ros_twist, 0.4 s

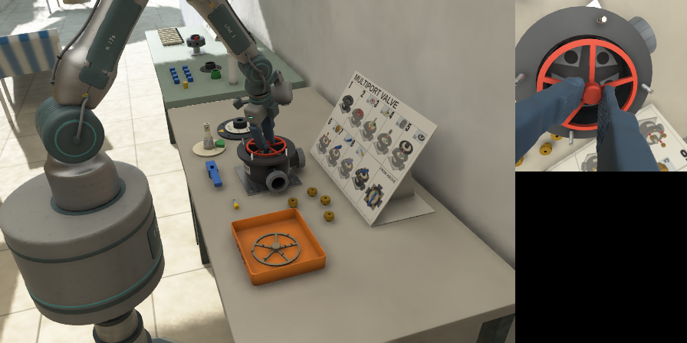R 512 226 124, 14 16 -98, 66 72 21, 22. Base. Camera 311 -936 749, 12 84 -53, 98 -17 -5

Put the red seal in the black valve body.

twist: {linear: {x: -0.002, y: -0.002, z: -0.049}, angular: {x: 0.00, y: 0.00, z: 0.00}}
gripper: {position: 0.016}
cmd_vel: {linear: {x: 0.000, y: 0.000}, angular: {z: 0.000}}
